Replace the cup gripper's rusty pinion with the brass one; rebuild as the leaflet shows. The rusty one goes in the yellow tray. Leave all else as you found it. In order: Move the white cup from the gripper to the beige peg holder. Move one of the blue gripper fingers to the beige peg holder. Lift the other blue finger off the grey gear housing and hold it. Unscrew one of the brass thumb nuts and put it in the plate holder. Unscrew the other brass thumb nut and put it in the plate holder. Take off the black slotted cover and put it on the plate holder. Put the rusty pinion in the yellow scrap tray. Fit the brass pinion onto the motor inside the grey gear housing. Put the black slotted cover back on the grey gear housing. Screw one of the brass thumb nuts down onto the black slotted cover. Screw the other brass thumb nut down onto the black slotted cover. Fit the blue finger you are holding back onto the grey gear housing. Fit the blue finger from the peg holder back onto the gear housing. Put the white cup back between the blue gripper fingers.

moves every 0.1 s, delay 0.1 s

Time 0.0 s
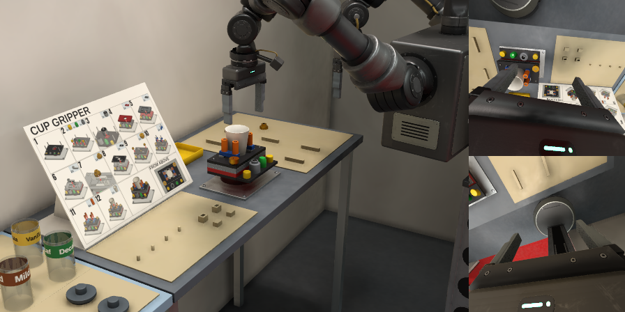C522 R575628677500600500564500577110e603543731 L501625615500600500436500423110e521539558

hold
B500500504
B502500513
B503500527
B505500540
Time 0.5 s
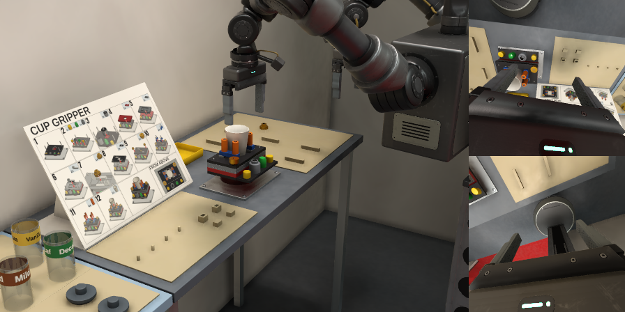C522 R574628676500600500562500578110e602543731 L501625612500600500438500421110e522539556

L500501498 B506500550
L500500498 B508500560
R500500499 B508501568
L500499499 B509501574
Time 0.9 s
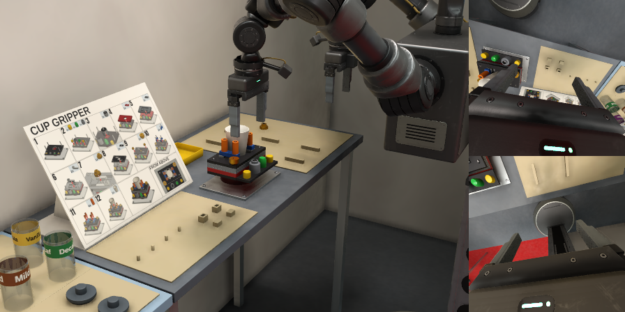C522 R566628666500600500549500587110e586543726 L504625592500600500451500413110e532540541

B509501577
L501500499 B509501577
B509501574
B509501568
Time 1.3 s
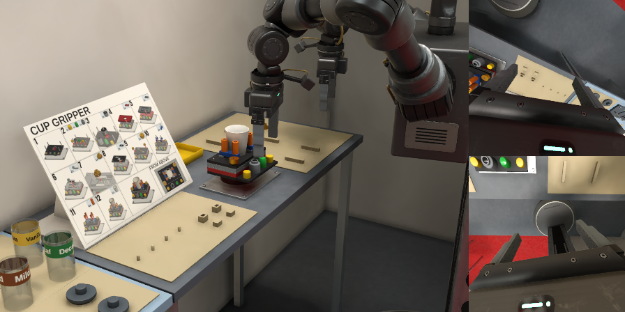C522 R556628648500600500525500597110e558543709 L515625560500600500475500403110e558540517

B508501563
B506500554
B505500542
L500499501 B504500532
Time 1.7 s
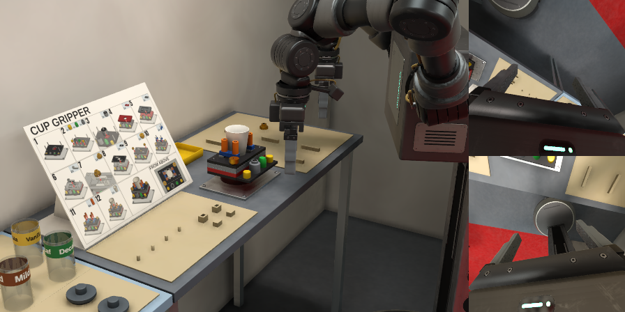C522 R552628637500600500510500599110e546543699 L525625544500600500490500401110e572540508

B502500518
L499500502
R500500502 L499500502
hold
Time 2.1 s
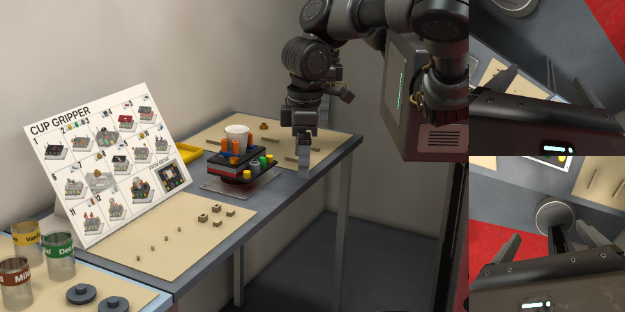C522 R551628633500600500506500600110e541543693 L528625539500600500495500400110e579540505

hold
hold
R499500503500506500460
R498501507500514500460
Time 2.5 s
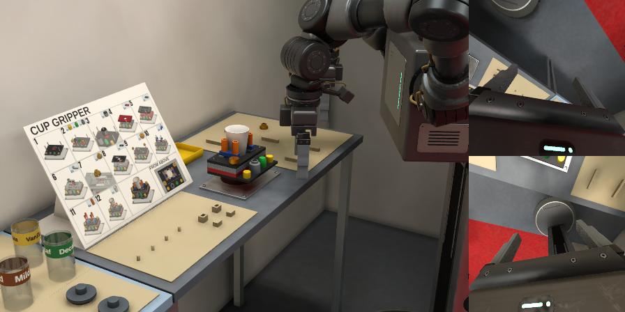C522 R551628634500600500506500600110e541543694 L528625540500600500494500400110e579539505

R496502513500527500460
R494503519500539500460
R492504524500549500460e501497523
R491505527500556500468e504495527
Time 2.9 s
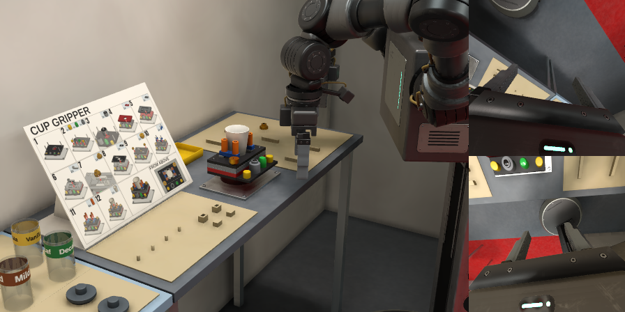C522 R549629639500600500546500589060e540544698 L528625540500600500494500400110e579540505

R491504528500559500500e502499528
R491504528500560500500e498506529
R490504528500560500500e498507528
R490506528500560500500e498508528
